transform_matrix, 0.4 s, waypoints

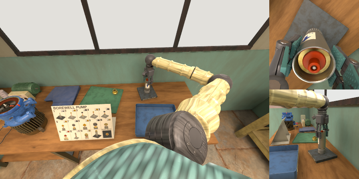R 430 -785 172, 0 0 -100, 91 -42 0, 57. Base. Head -55 45. Camera 96 -94 848, 40 -56 -72, -82 -57 -1
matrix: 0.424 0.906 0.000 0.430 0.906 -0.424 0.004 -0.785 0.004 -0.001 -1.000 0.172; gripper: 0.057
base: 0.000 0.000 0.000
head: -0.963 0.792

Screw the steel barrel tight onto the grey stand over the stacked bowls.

matrix: 0.950 0.311 0.004 0.430 0.311 -0.950 0.003 -0.785 0.004 -0.002 -1.000 0.172; gripper: 0.055
base: 0.000 0.000 0.001
head: -0.947 0.789
